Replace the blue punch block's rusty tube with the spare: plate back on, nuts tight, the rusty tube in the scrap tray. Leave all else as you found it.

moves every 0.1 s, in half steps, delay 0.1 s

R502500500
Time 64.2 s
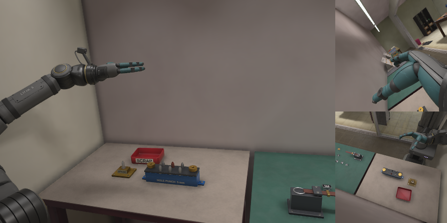C517 R470525470579505562562495422081t513490603i520589604m505590605e365561414

hold
Ri501500500
Rm501500500
Ri502500500m502500500
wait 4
R502498500498498500500i500499500
R499494496492492503500t500506501i500491501m500494500
R495490491484484504500t500511501i500486501m500488500
R494490483471472508500t500512501i500487500m500488500
R497496478459462510500t500512500i500488500m500488500
R509510477447452513500t500511500i500488500m500488500
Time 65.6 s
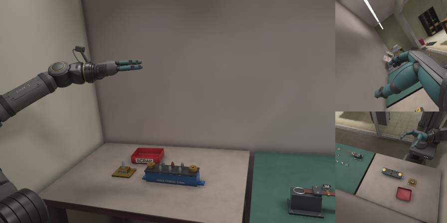C517 R469524469573511567568490427065t513500605i520575605m505579605e364557409

R522530481441448514500t500512500i500495500m500488500
R533554491437446515500t500505500i500495500m500495500
R541574502435448513500t500504500m500496500
R540594515435448513500t500499500i500499500m500499500
R540608523435448511500t500508499i500496500m500495499
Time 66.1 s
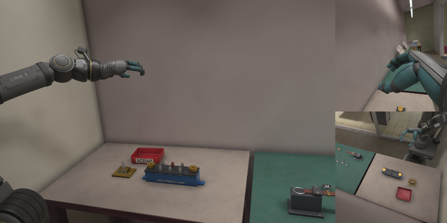C517 R471532466543548576590475465041t513512605i520564605m505566605e374538385

R533620532435448509500t500502500i500499500m500499500
R528630539434446507500t500506499i500497499m500497499
R518636542434446505500t500499500i500502500m500501500
R510640543434446503500i500502500
R502642540436448501500
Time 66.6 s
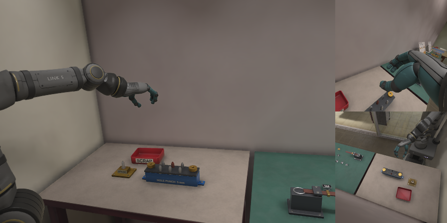C517 R477559472513583555596476514033t513517604i520562605m505563605e397529379

R495644537437448501500
R490640532441450498500
R486630528447452497500
R487604520457460498500
R490576514469472498500
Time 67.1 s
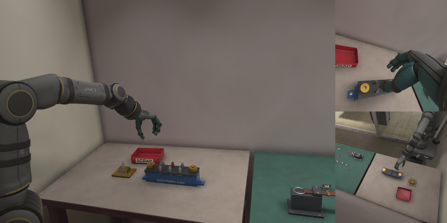C517 R475590478500599514582492557036t513515604i520564605m505564605e417529388

R493544507482484499500
hold
hold
hold
hold
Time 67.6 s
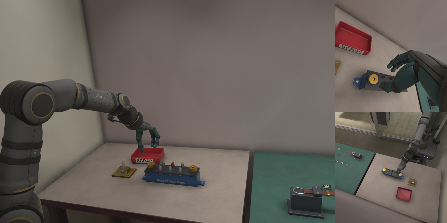C517 R474600480500600500574500567036t513515604i520564605m505564605e423531392

hold
R502498500
hold
R502498502
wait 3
R502512500
R502526502
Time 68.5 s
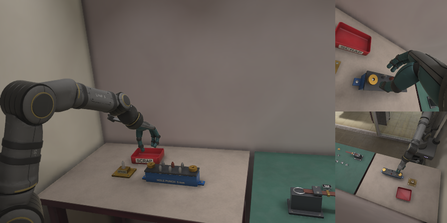C517 R474600480500600500574500567036t513515604i520564605m505564605e423531392

R505548503
R505562505
R505568503
R505562503
R504552501
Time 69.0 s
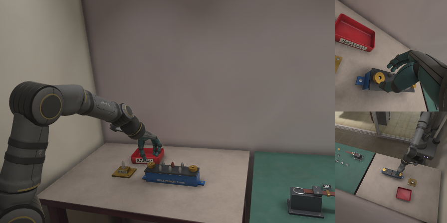C517 R475611480500600500574500567036t513515604i520564605m505564605e426532395

R502542502t500502500i500498500m500498500
R500526502t500505500i500495500m500496500
R500514500m500496500
Rt500504500i500496500m500496500
Rt500499500i500496500m500496500
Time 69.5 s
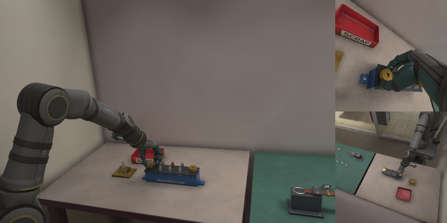C517 R475617481500600500574500567029t513519604i520560605m505561605e429534398

R502500500t500499500i500498500m500498500
Rt501511498i499496499m500496499
Rt503527491i499488496m500490496
R500500500500494502500t505538482i498481493m499484492
R500500500500472502500t504535484i498482494m499485493
R500502502498444502500t504533485i497482494e546508467
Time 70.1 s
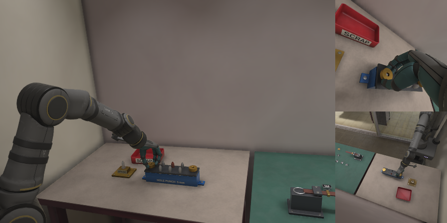C517 R475618480500600500574500568021t512523604i520556605m505555604e429534398

R500502502498414500500t505529488i497483495m500488496
R500502502500396500500t504524491i498487496m501490497
R500500502502384502500t504519494i498489497m501493498
R500498502502380502500t504515496i498491498m501494498
R502498500502388502500t504513496i499492498m500495498
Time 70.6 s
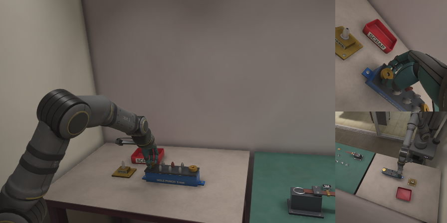C517 R475618481500600499524501597021t511523604i520557605m505556604e446540388

R502500500502402502500t503512497i499493498m500496499
R500500498502434502500t502512497e559576500
Rt501513497i499491498
Rt501515496i499490498m500494498
Rt502517495i499489497m500493497
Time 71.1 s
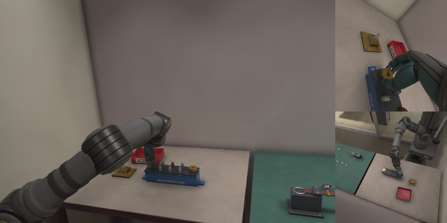C517 R475618481500600500462500593022t513522604i520558605m505556605e464559384

Rt502516495
Rt502512497i498491498m500494498
R498500502t501505499i499497499m500498499
R497500506t500499500i500501500m500501500
R495500511t500499500i500501500m500501500
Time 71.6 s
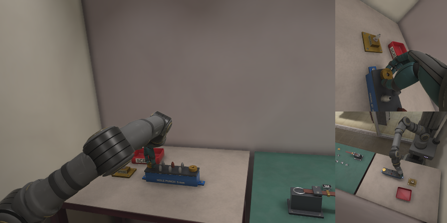C517 R475618481500600500462500592023t512522604i520558605m504556605e465559384

R494500515t500499500i500502500m500502500
R503500520500506500500t501500499i500503500m500503500
R513500524500512500500t501498499i500506500m500506500
R515500532500516500500
R511500539500518500500t501502500i500503500m501503501
